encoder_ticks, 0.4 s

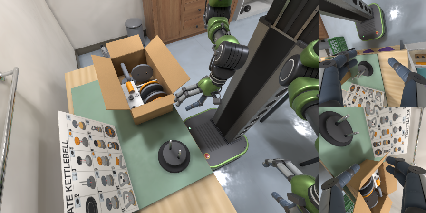R joints -60 -9 114 -11 -98 67, 376 46 269, 79 -9 -60, 59 -13 80, 59, tips 0 -39 146, 12 38 146, -12 38 147. L joints 46 -14 125 -6 -97 -157, 264 391 263, -15 -40 -90, 30 85 -43, 70, tips 0 44 145, 12 -43 147, -12 -43 147. Torso joints 780. Base. Camera 575 333 776, -18 -52 -83, -92 40 -5
1364,1948,3347,1922,933,2806,59,0,-39,146,12,38,146,-12,38,147,2567,1886,3471,1978,940,263,70,0,44,145,12,-43,147,-12,-43,147,780,0,0,2048

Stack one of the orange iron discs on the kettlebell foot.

1529,1942,3416,2013,838,2879,59,0,-39,146,12,38,147,-12,38,147,2567,1886,3471,1978,940,263,70,0,44,146,12,-43,147,-12,-43,147,780,0,0,2048
